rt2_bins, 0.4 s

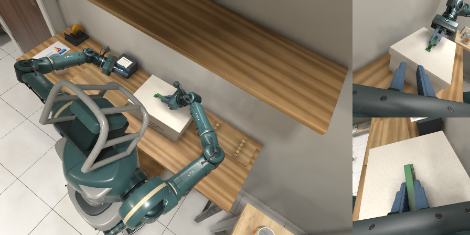R 477 164 150, -18 74 -65, 97 24 1, 14. L 410 407 189, 57 -75 -34, -78 -63 7, 22. Base. Camera -29 -318 1149, 41 31 -86, 73 -67 11

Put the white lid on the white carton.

0 127 129 114 129 130 128 255 128 128 128 128 128 128 203 128 128 128
